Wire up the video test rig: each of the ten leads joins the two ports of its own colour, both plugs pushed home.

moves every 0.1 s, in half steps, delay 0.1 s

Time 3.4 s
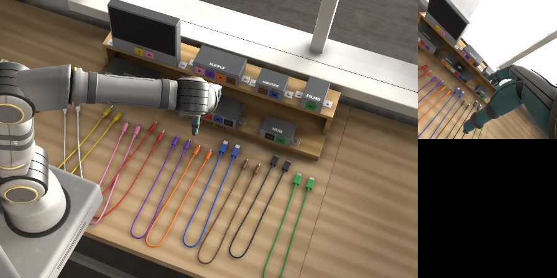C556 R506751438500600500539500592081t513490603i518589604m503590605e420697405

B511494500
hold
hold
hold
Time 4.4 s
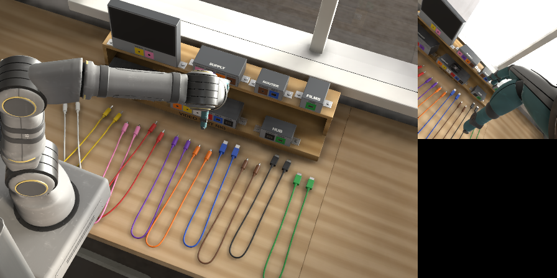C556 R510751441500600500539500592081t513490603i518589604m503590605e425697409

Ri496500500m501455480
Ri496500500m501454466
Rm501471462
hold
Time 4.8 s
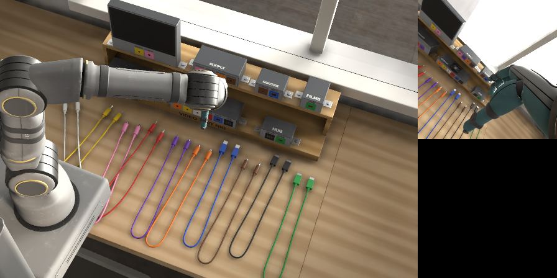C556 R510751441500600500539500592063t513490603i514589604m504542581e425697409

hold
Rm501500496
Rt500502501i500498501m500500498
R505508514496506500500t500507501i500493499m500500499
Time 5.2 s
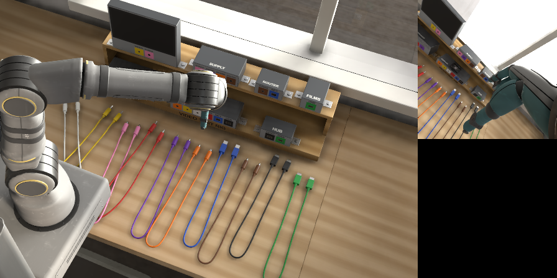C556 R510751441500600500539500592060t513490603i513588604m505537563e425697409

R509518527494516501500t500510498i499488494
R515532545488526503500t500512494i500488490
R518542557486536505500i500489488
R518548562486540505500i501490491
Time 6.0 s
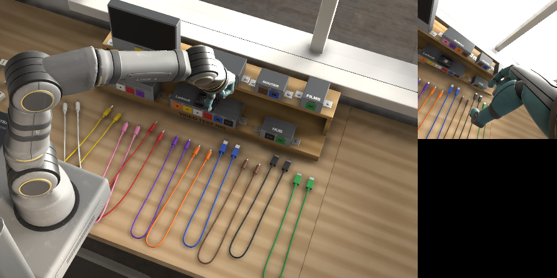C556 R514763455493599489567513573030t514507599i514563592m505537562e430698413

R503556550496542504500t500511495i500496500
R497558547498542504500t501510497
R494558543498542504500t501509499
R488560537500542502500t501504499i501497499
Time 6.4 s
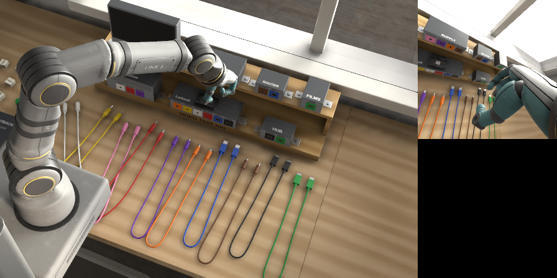C556 R514773464487598488583518553019t513515591i514557592m505537562e435699417

R483562534502542500500t501509497i502488494m500500498
R477562526506540497500t500499500i500499500m501500500
R472558523507538493500t500502500i500500501m500500501
R470556517507534491500i499506503m500500501
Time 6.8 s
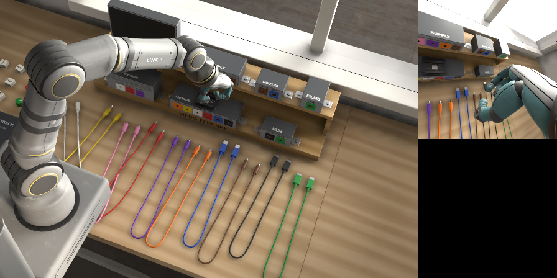C556 R511786471484599494595517527010t514522590i515551590m506537562e436701424

R469552513505532491500
R469548507505528491500
R468544505505526491500
R468542503507524489500
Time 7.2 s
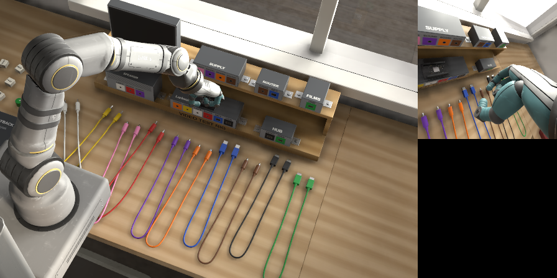C556 R506794473488599499599512511011t514523590i515556592m505537562e434701427

R468542503505524489500
R468544503505522489500
R468546501503524490500
R468548503503524488500
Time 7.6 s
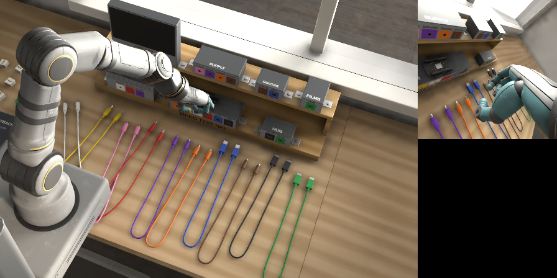C556 R500802474495600504600505497011t514523590i515556592m505537562e431702432

R466550503503526488500
R464558504503526488500
R462566504505528485500e476536565
R462578502503528486500e475550575
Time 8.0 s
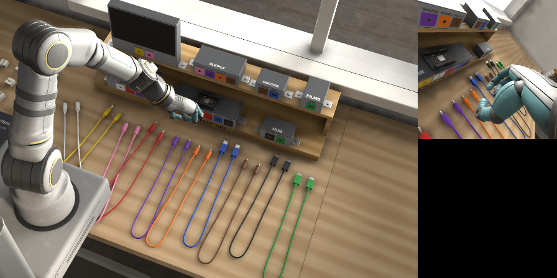C556 R493813474504600506598497480011t514523590i515556592m505537562e426708444

R464584504503526486500
R474576503501520490500
R484560502501512494500
R494536501
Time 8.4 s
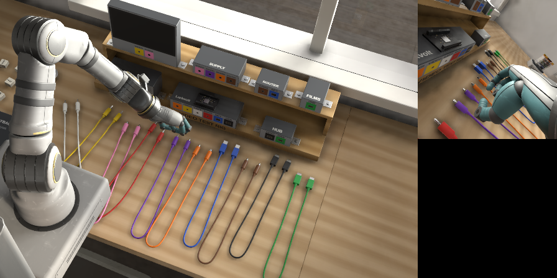C556 R488826475512599506594490467011t514523590i515556592m505537562e422716455

hold
R502504500
hold
hold
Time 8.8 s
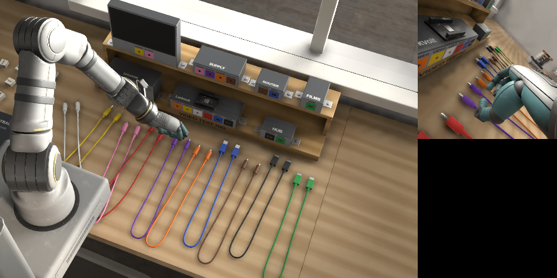C556 R487830475514599506593489465011t514523590i515556592m505537562e421720458

hold
R503516506500502500500
R505534512500504500500
R507546513
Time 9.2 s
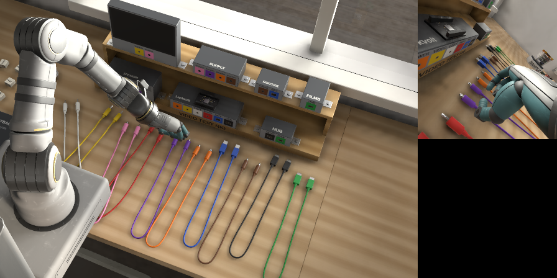C556 R488833476514599506593489464011t514523590i515556592m505537562e422722460

R505548510
R502542504
R500532502
R500518500
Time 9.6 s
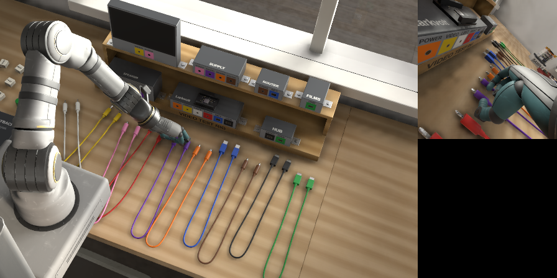C556 R488841477514599506592489463011t514523590i515556592m505537562e422729465

hold
hold
hold
Rt501502500i500497500
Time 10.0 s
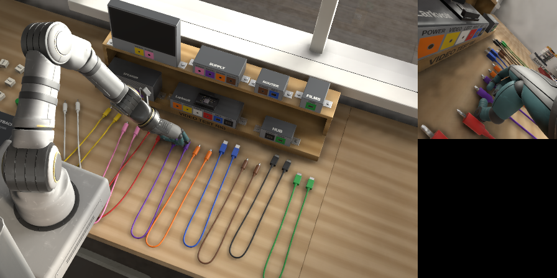C556 R488842477514599506592489463011t514523590i515556592m505537562e421730465

Rt501504500i501495500
Rt501504500
R502500500t500503500i500495500
Rt500502500i500495500
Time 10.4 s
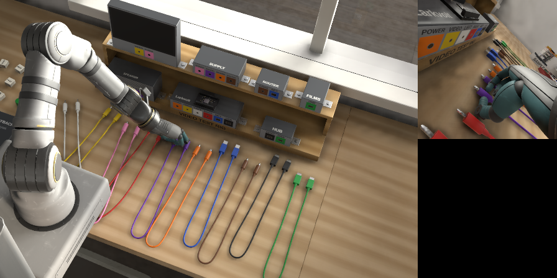C556 R488842477514599506592489463005t515526590i515551592m505537562e421730465

Rt500502500i500495500
Rt500502500i501495500
Rt500501499i501497498
Rt501509495i502490493m500500498
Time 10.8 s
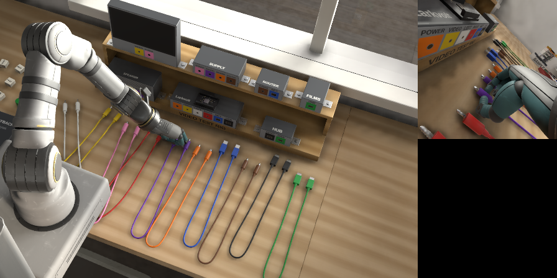C556 R488842477514599506592489463002t515527591i515547593m505536562e422730465

Rt502516490i503485488m500500497
Rt502518489i503484488
R502502500t502519489i504482488m500500497
R502504500i504482487m500500497
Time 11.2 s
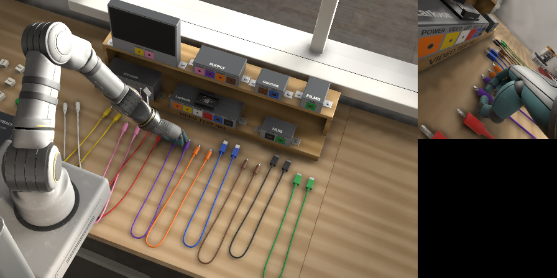C556 R488842477514599506592489463001t515528590i516547592m505537560e422730465

hold
R500502500t502519489i504482487m500500497
hold
hold
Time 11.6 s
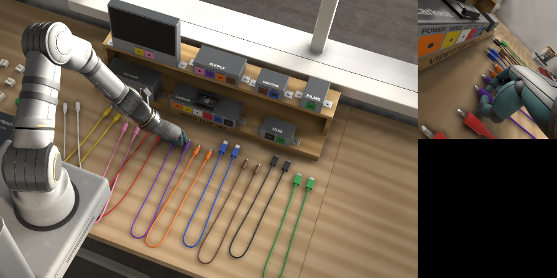C556 R488842477514599506592489463000t515529590i516546592m505537556e422731466

R500482500m500500498
R498464500
R490442503
R479436506500500502500m500501499
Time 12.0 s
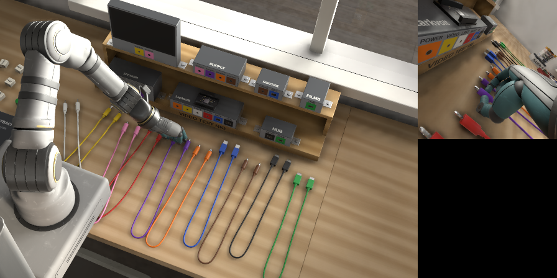C556 R488838477514599506592489463000t515529590i516546592m505537554e421728464

R459448510
R439466512502498504500
R417476518503498506500
R404476522503498508500e480462466
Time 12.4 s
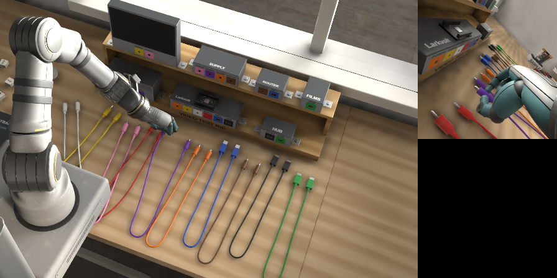C556 R479830479512599507593491464001t515529590i516546592m505538553e419719458

R398476522501500510500e482464466
R398480522501500510500e483472470
R410488523501500510500
R428496525501500510500
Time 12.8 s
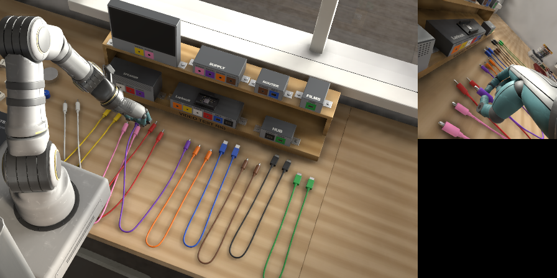C556 R461826483507599508593496464001t515529590i516546592m505538553e415713452

R459510528
R482520526
R498520518
hold
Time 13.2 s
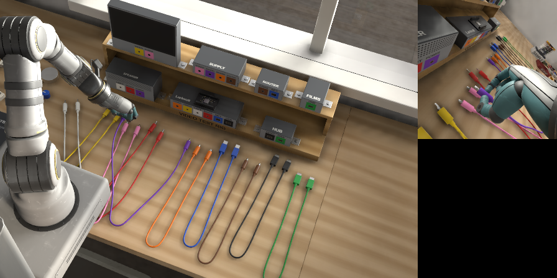C556 R453828488504600508593500464001t515529590i516546592m505538553e413714453

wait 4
R502498500
hold
hold
hold
R507506513
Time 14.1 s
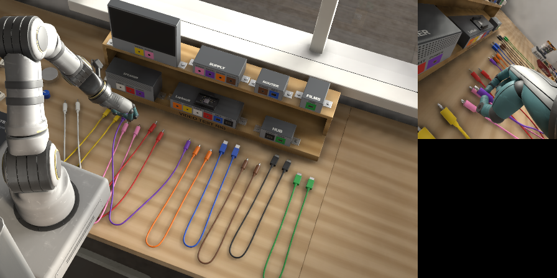C556 R453828488503600509593500464001t515529590i516546592m505538553e413714453

R513514529502500500500
R518522542504500500500
R519522548
R521516548504500500500
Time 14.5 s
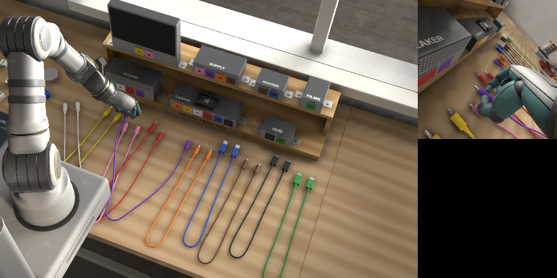C556 R456831495504599510593500464001t515529590i516546592m505538553e414719458

R519508546
R516504539
R513502529
R508500515
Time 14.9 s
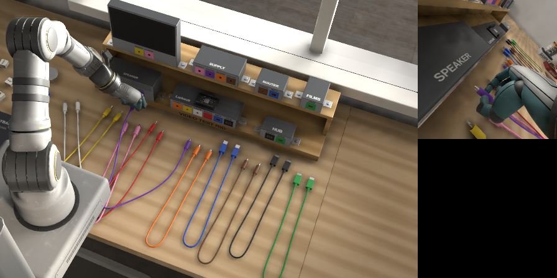C556 R458833502504599511593500464001t515529590i516546592m505538553e416722460

hold
hold
hold
R503498508
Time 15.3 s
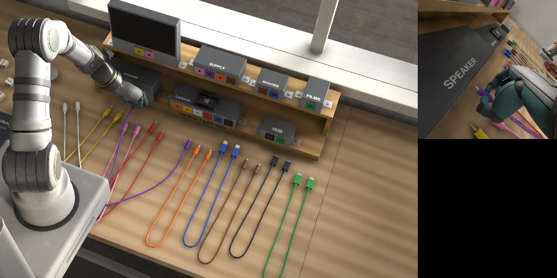C556 R459833503504599511593500464001t515529590i516546592m505538553e416723461

R506498516
R508498517
R507498513
R507498511
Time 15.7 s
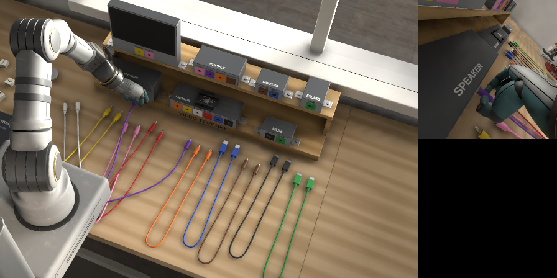C556 R460833506504599511593501464001t515529590i516546592m505538553e417724462

R505500512
hold
R503500506
hold
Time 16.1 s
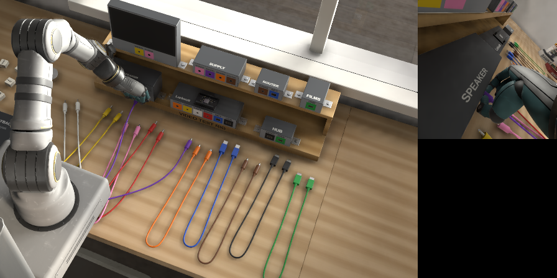C556 R460833507504599511593500464001t514529590i515546592m505538553e418725462

hold
R502498502
Rt505521487i505480484
R501498506t505524483i506477480
R499500512i506477479
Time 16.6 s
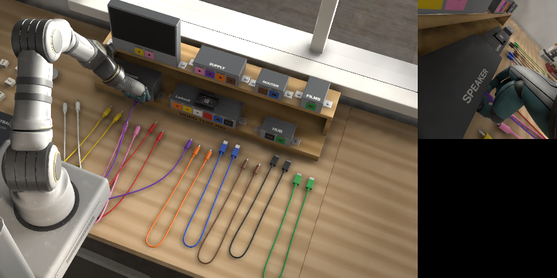C556 R460833507504599511593500464001t514529590i515546592m505538553e418725462

R500500518t505525482m500500499
R500500522
R500500524500500500500
R500500524
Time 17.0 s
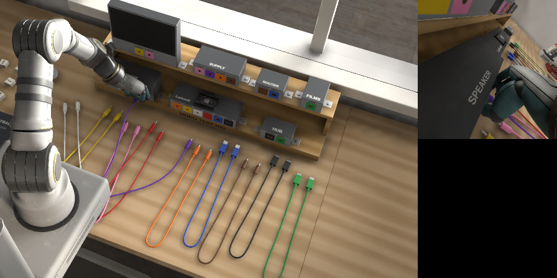C556 R460833509504599511593500463000t515529590i515547592m505538552e418726463

R498500524
hold
hold
Rt505523483
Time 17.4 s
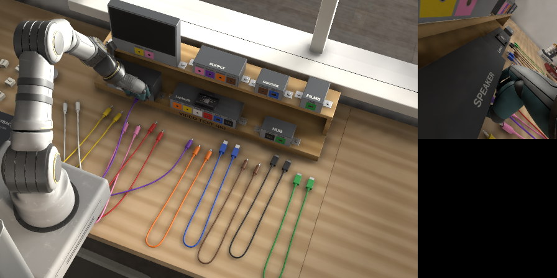C556 R461833509504599510593500463000t513530590i515547592m505538552e418727464

hold
R498498518t507525480i507474476
R499498508t508526478i508473473
R500498498500500500500t506523483i506476479
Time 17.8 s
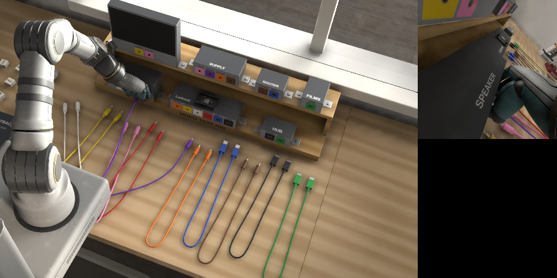C556 R461833510504599511593500462000t511531590i515548592m505538552e418727464

R500498498t502510495i502489494
R500500498t499500500i500500501
R500500500t499499500i499501500
Rt499498499i498501499
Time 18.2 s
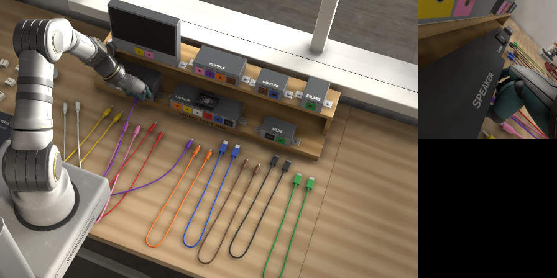C556 R461833509504599511592500462000t512530590i517548593m505538552e418726463

Rt499498500i499501499
Rt500495500i499505499m500500501
Rt502491501i499508499m500499505
Rt502494501i499507499
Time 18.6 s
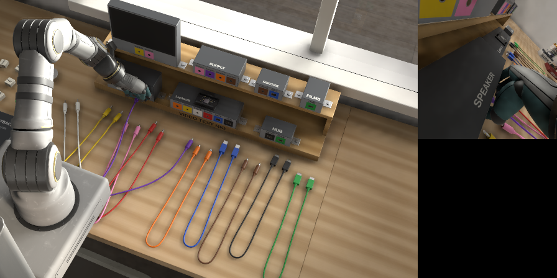C556 R461833509504599511593500462005t511527590i515551593m505538552e418726463

Rt503498500i500503499m500500505
R502498498m500500505
R497488490t501501500i500499500m500500505
R494476480
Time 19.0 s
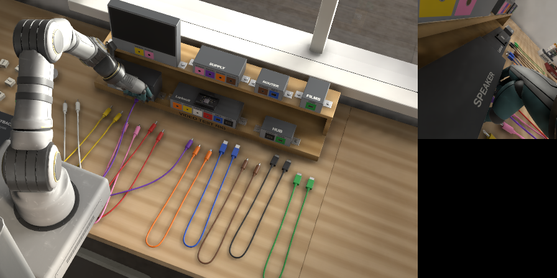C556 R460833509504599511593500462012t514522590i514557591m505537559e418726463

R488464465
R483458451
R478458444
R478462442
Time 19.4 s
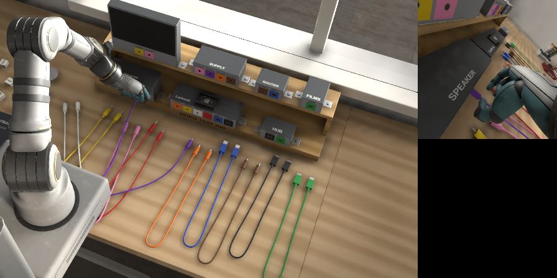C556 R459827504504599511593500463012t514522590i514557592m505537562e416720459

R483470447
R486478457
R491486475
hold
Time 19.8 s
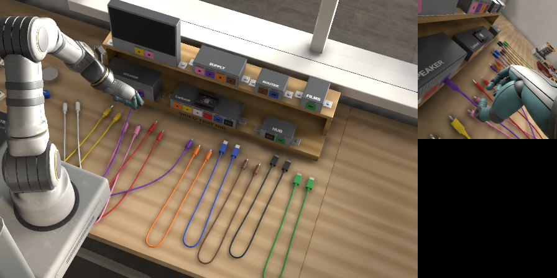C556 R455821494504599511593500463012t514522590i514557592m505537562e414712451

hold
hold
R486504505500494502500e504500502
R471508511498488504500
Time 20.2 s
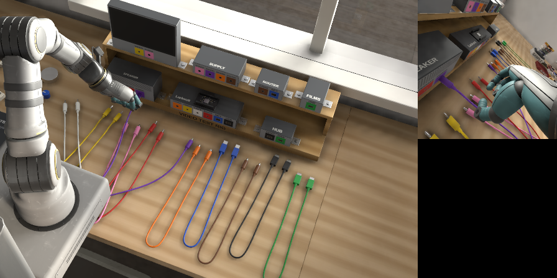C556 R454821493504599511593500463012t514522590i514557592m505537562e414711450

R448510519499478508500
R430510525501472510500
R410504529501464512500
R400498528501460512500
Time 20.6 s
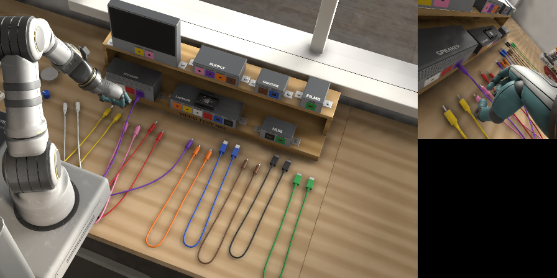C556 R442823497497599511598505479012t514522590i514557592m505537562e412711450

R394494529501456514500
R398498528501458514500
R412516525501464512500
R430536519501472510500
